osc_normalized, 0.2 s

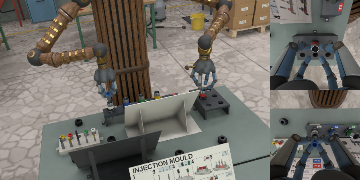R 417 -201 1030, 0 1 -100, 71 71 1, 19, tips 0 -20 177, 19 0 177, 0 18 176, -20 0 177. L 486 378 995, 0 0 -100, -71 -70 0, 50, tips 0 35 179, 34 0 179, 0 -35 179, -34 0 179. Base. Camera 1788 -272 1884, -84 14 -53, 23 97 -10

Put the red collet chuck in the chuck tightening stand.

[0.000, 0.000, 0.000, 0.000, 0.000, 0.000, 0.95, 0.000, 0.000, 0.000, 0.000, 0.000, 0.000, 0.000, 0.000, 0.000, 0.000, 0.000, 0.000, -0.004, 0.001, -0.077, 0.000, 0.002, -0.028, 0.56, 0.000, -0.021, -0.006, -0.037, 0.000, -0.013, 0.001, 0.039, -0.013, 0.030, 0.000, -0.009, 0.000, 0.000, 0.000]
